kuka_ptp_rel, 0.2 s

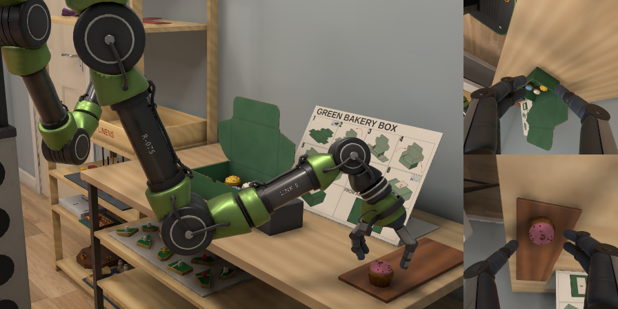R joints 30 14 103 -19 -80 -133, 542 -498 73, 23 7 -97, -26 97 0, 71, tips 0 -44 146, 12 44 147, -12 44 147. L joints 33 21 115 25 -102 -157, 533 378 204, 12 -51 -85, 85 49 -18, 44, tips 0 31 146, 12 -30 146, -12 -30 147. Torso joints 581. Base. Camera -414 -1141 614, 62 73 -28, 77 -64 1

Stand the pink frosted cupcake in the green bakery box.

R: PTP_REL {A1 -0.02, A2 -0.94, A3 -2.19, A4 -0.27, A5 2.95, A6 1.10}
R: GRIP(52.0)
R: SET_thumb({thumb_x 0.0, thumb_y 5.5, thumb_z 0.1})
R: SET_index({index_x 0.0, index_y -5.2, index_z 0.0})
R: SET_middle({middle_x 0.0, middle_y -6.4, middle_z 0.0})
